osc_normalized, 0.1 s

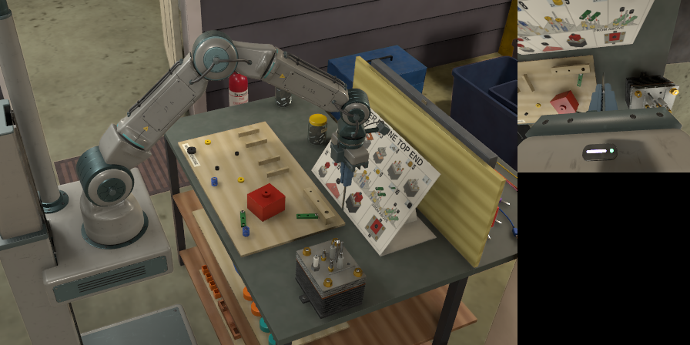R 646 -116 923, 0 0 -100, 2 -100 0, 4. Base. Camera -26 -1170 1926, 29 73 -62, 93 -38 0

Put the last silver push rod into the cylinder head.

[-0.035, -0.149, 0.019, 0.000, 0.000, 0.000, 1.00, 0.000, 0.000, 0.000]
